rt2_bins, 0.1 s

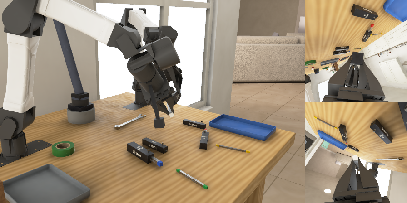R 390 -20 117, -4 75 -66, -73 -47 -49, 11. L 316 141 118, 55 -57 -61, 83 28 48, 26. Camera 780 -692 380, -53 80 -29, 83 56 2

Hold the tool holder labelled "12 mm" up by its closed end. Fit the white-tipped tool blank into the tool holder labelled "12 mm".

0 127 130 128 128 128 128 251 128 128 128 128 128 128 201
